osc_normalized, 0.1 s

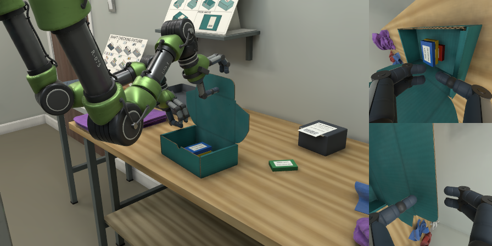R 641 -39 266, 88 -1 -48, 48 0 88, 48, tips 0 -33 129, 12 32 131, -12 32 131. L 560 74 101, 14 -72 -68, 16 69 -70, 16, tips 0 17 129, 12 -16 130, -12 -16 130. Base. Camera -138 -955 575, 53 77 -35, 82 -58 -4

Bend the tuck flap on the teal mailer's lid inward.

[0.004, -0.002, -0.020, 0.000, 0.000, 0.000, 0.23, 0.000, 0.000, 0.000, 0.000, 0.000, 0.000, 0.000, 0.000, 0.000, 0.004, -0.002, -0.014, 0.000, 0.000, 0.000, 0.74, 0.000, 0.000, 0.000, 0.000, 0.000, 0.000, 0.000, 0.000, 0.000, 0.000, 0.000, 0.000]
